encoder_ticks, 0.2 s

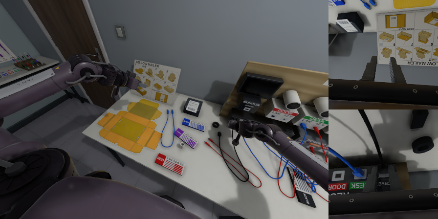R joints 63 41 -81 79 -31 -37 103, 696 -206 70, 69 -1 -72, 1 100 0, 19. L joints 74 93 -65 119 -46 -6 101, 553 353 314, 76 -21 -62, 26 97 0, 25. Torso joints 747. Base. Head 24 46. Camera 128 34 659, 63 28 -72, 41 -91 0
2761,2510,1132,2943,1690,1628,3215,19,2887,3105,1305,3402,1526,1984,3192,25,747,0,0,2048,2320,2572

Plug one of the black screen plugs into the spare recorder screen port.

2764,2497,1129,2917,1708,1636,3199,0,2886,3100,1305,3397,1524,1984,3191,25,747,0,0,2048,2320,2572
